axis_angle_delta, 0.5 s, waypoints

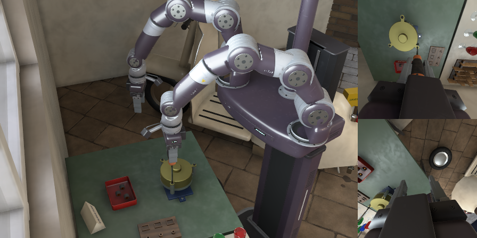R 340 -430 201, 0 0 -100, -66 -76 0, 60. L 417 -71 242, -1 0 -100, 39 92 -1, 30. Base. Camera 979 790 1246, -44 -64 -63, -83 56 0

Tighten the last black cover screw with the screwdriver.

right position: 0.0 0.0 0.0
left position: -0.1 0.1 0.6; rotation: 0.00 0.00 1.00 26.9; gripper: 2.0
base: 0.0 0.0 0.0
